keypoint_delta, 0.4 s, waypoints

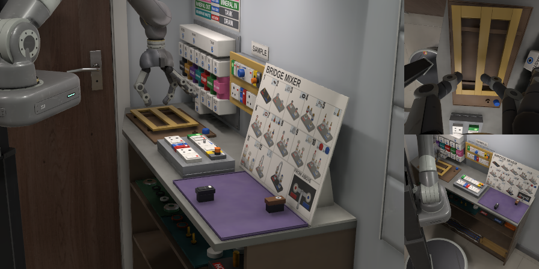R -155 538 2117, -1 100 -1, 92 1 38, 40, tips 0 -33 176, 30 125 157, 0 31 178, -30 125 157. Base. Camera 633, 0 30 95, 100 0 0

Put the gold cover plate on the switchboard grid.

R500507503497501500505500504t500500500i500500500m500500500r500499501 B500500500
